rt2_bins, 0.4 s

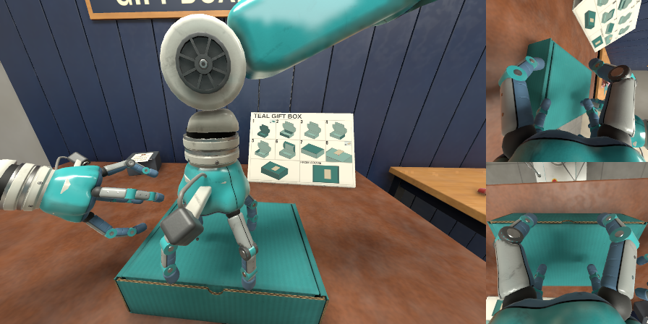R 337 34 137, -4 0 -100, 76 65 -3, 110, tips 0 -62 123, 62 0 123, 0 62 123, -62 0 123. L 431 187 148, 54 -67 -51, 66 -4 75, 86, tips 0 49 123, 50 0 123, 0 -50 123, -49 0 123. Base. Head 0 22. Camera 169 0 330, 93 0 -37, 0 -100 0

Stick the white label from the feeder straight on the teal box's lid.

0 128 128 132 128 128 128 33 128 128 128 128 128 128 128 128 128 128 128 128 128 128 128 128 128 128 82 128 128 128 128 128 128 128 128 128 128 128 128 128 128 128 128 128
